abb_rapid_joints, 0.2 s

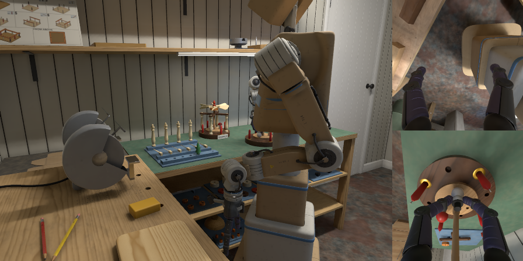R joints 73 89 -101 110 -71 -21 131, 195 -572 862, -7 -22 -97, 94 -34 1, 16, tips 0 -16 145, 0 16 146. L joints -34 -8 1 114 30 -78 55, 130 290 705, 0 0 -100, 0 -100 0, 126, tips 0 75 146, 0 -74 147. Torso joints 559. Base. Camera -61 1033 1263, 38 -89 -24, -92 -39 -1
T_ROB_R: MoveAbsJ [72.7,88.7,-101.2,109.7,-70.8,-20.7,130.9], vmax, fine, tool0;
T_ROB_R: g_MoveTo 16.0;
T_ROB_R: Set_thumb [0.0,-16.5,145.2];
T_ROB_R: Set_index [0.0,16.1,145.8];
T_ROB_L: MoveAbsJ [-33.6,-7.8,0.9,114.1,30.3,-78.1,55.1], vmax, fine, tool0;
T_ROB_L: g_MoveTo 126.1;
T_ROB_L: Set_thumb [0.0,74.6,146.0];
T_ROB_L: Set_index [0.0,-74.1,146.5];
Set_torso [558.9];
Set_base [0.0,0.0,0.0];

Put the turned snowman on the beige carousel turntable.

T_ROB_R: MoveAbsJ [72.6,88.5,-101.3,109.5,-70.7,-20.8,130.9], vmax, fine, tool0;
T_ROB_R: g_MoveTo 16.7;
T_ROB_R: Set_thumb [0.0,-18.5,145.2];
T_ROB_R: Set_index [0.0,18.1,145.8];
